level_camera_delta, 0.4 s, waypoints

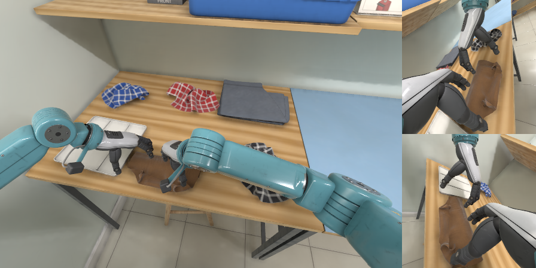R -77 465 270, -7 100 -3, -55 -1 84, 85, tips 15 -3 125, 21 96 126, 4 97 126. L -200 464 295, 5 100 -6, -81 1 -59, 86, tips 15 4 125, 21 -97 125, 4 -97 125. Base. Head 9 49. Camera 1324, 0 75 66, 100 0 0

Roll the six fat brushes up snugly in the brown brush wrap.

R502499517498524503501t500500500i500500500m500500500 L503500515497476498501t500500500i500500500m500500500 B500500500
